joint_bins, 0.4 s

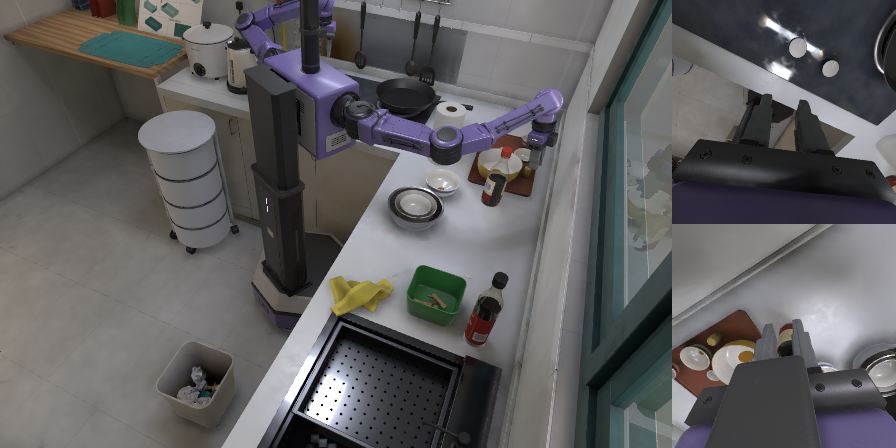R joints 100 76 95 65 33 125 -158, 486 -646 1021, 3 -16 -99, -98 -19 0, 22. L joints 153 85 58 132 -11 -140 -31, 329 312 1080, 0 0 -100, 71 -70 1, 30. Torso joints 713. Base. Camera -753 -1191 1899, 44 56 -70, 80 -60 2

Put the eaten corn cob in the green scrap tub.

128 128 128 128 128 128 127 59 128 128 128 128 128 128 128 81 128 128 128 168
